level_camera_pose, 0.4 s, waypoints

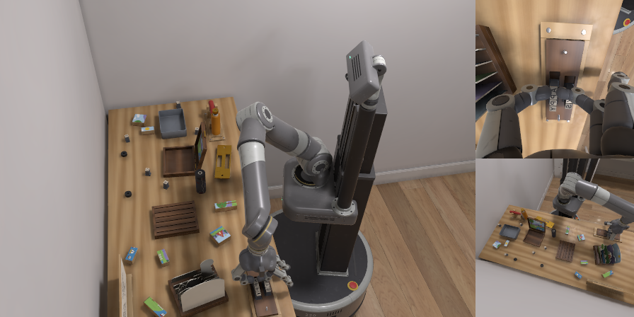R 70 1386 841, 0 100 0, 98 0 18, 7, tips 0 -18 159, 30 109 169, 0 13 160, -30 105 171. Base. Camera 1433, 1 71 71, 100 -1 0
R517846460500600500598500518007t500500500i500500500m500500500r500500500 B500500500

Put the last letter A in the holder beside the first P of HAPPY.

R517846460500600500598500518012t500497500i500501500m500503500
